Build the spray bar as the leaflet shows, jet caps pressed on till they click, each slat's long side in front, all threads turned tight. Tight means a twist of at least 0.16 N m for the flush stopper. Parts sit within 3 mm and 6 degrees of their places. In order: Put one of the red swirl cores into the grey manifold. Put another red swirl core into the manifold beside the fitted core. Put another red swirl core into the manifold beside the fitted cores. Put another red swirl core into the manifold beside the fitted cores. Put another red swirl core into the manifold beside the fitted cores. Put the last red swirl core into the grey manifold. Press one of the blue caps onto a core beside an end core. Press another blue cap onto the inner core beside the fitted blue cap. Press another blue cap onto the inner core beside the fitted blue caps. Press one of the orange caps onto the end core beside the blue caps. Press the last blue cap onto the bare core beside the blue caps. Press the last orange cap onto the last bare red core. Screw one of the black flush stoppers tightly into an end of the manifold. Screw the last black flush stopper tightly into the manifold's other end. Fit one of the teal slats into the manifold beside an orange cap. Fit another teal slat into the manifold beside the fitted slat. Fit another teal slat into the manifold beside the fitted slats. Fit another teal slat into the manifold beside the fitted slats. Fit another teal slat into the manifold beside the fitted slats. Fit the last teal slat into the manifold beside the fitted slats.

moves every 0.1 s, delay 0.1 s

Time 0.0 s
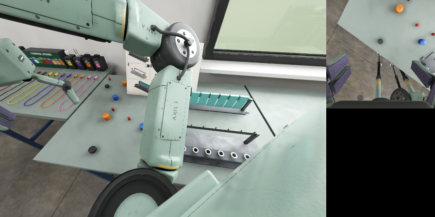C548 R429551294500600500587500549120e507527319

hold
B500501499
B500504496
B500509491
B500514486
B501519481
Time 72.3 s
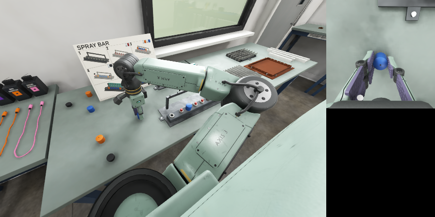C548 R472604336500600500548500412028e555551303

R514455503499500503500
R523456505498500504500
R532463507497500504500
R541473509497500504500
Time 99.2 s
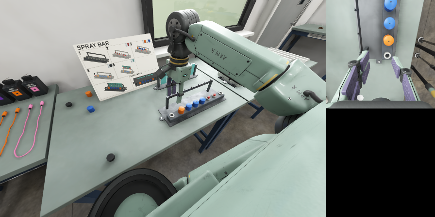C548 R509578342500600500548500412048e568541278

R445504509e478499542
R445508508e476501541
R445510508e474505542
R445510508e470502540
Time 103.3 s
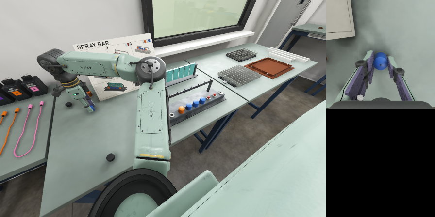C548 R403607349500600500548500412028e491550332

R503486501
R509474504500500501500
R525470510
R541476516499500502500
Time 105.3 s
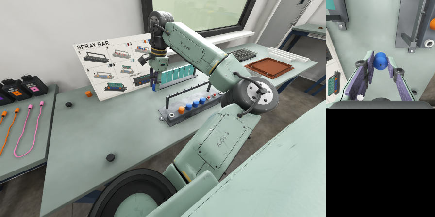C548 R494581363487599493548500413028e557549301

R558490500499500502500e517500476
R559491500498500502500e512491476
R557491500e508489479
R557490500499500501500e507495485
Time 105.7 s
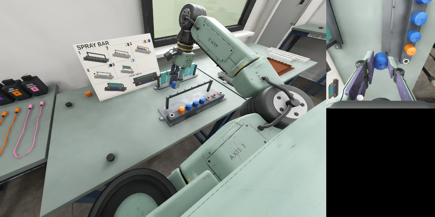C548 R522577363483598491548500413028e564546288

R557492500499500502500e506501490
R559493500499500502500e503494491
R557500499499500501500e502493491
R554508499499500501500e503500495
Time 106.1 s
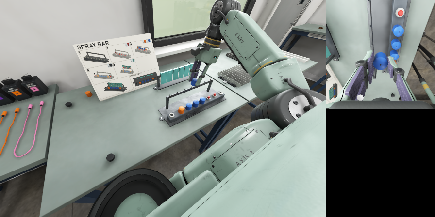C548 R543574363480597490548501413028e566546285

R547524500499500502500e506512498
R537536501499500502500e507513497
R523539500e507510495
R510532500499500500500e505508496
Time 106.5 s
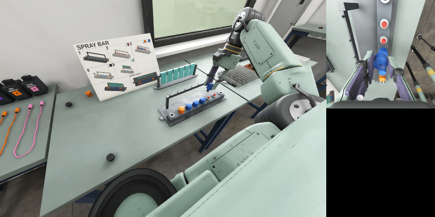C548 R563582362477597488548501413028e568548283

R503519500e502504498
Re501503499
hold
hold
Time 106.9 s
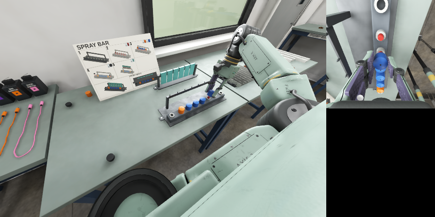C548 R565591362477596487549500413028e570551282

R500506501
R501512501
R501514500
R500511500
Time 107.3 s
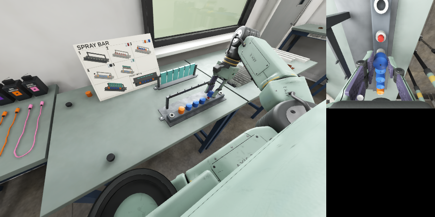C548 R566593363477597487548500413028e570552282

R497505499
R496502498501500499500
R496501497502500497500
R496502497503500495500
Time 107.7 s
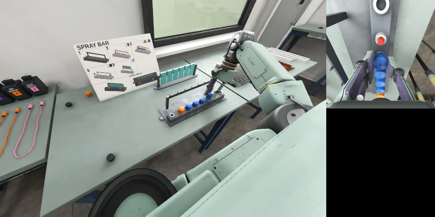C548 R565596362478597488548500412028e571553281

R496503498504500491500
R496505498506500489500
R497506498506500489500
R498507499505500491500
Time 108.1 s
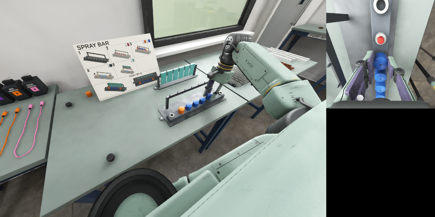C548 R564597362491599495548500412028e572551275

R499508500503500495500
R500508500
R500510500500500500500
R500511500
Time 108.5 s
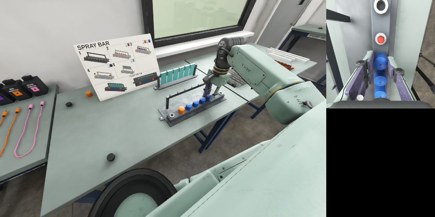C548 R564599362500600501548501412028e573550272

hold
hold
R500508500
R500505500
hold
hold
R500501501500500500500
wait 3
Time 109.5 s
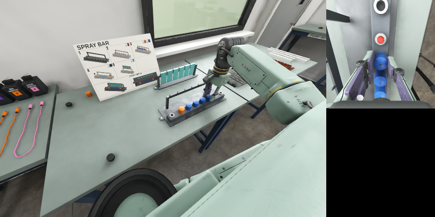C548 R564599361500600500548500412028e573549272

R500500500
hold
hold
hold
R500500500500500500511
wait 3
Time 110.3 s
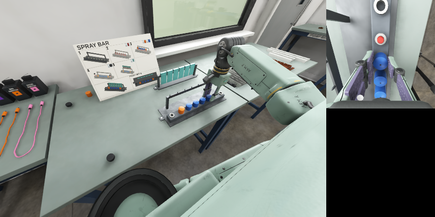C548 R564599361500600501548500412032e573549272

R500498500
R500487500
R497474500500499500509
R489461500500498499500
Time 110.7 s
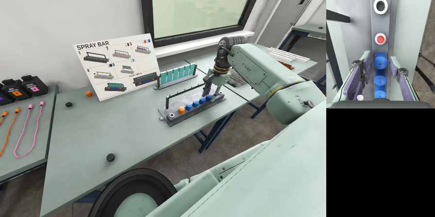C548 R564595361500600501548500412039e572547272

R478456500500497499500e490482507
R463464500501496499500e493492510
R452477500501496498500e495499512
R445489499501496498500e494500515
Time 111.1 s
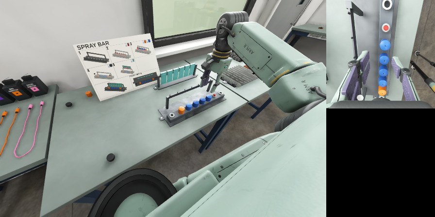C548 R555581361501600501552501414048e569542275

R442495499501495498500e492497516
R441500499501495498500e491498518
R442502500501496499500e489500522
R441503500501496499500e487499524
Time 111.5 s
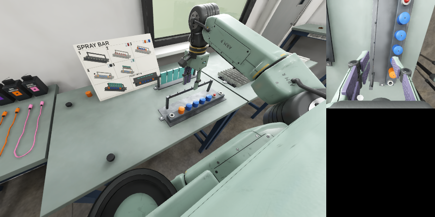C548 R532578361505600503557500418048e567542281

R442502500501495499500e484498526
R441502499501495499500e482499528
R443502499501496499500e479499529
R442502500502496499500e477501531
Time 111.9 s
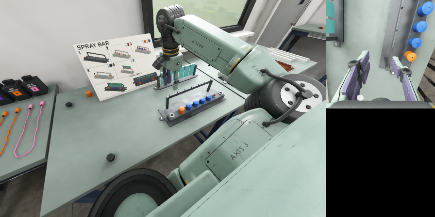C548 R505579361507600505563500422048e558541295

R442502500502495499500e474500531
R442503499502495499500
R443502499501495499500
R443502499502496499500
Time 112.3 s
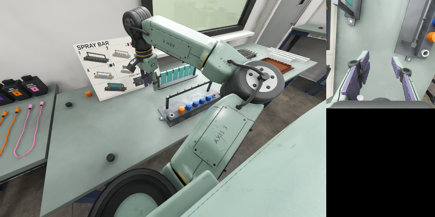C548 R481580361509599508568500427048e546539307

R442502500502496499500
R443502500502495499500
R442502500501495499500
R441503499502495499500
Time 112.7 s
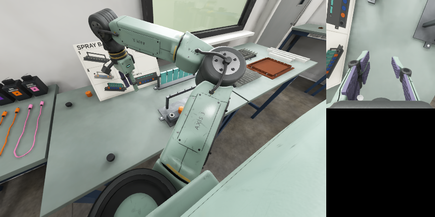C548 R460580361510599511572500430048e533537315

R442502499502496499500
R442502500502496499500
R442502501502495499500
R442503502502495499500
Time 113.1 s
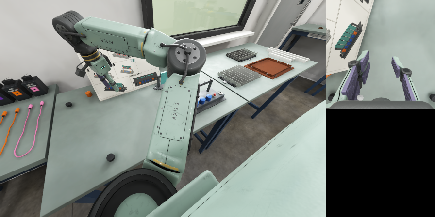C548 R433581361512598514576499435048e507536325

R442502504503495499500
R443502509503495499500
R444503514502495500500
R448503523502496500500
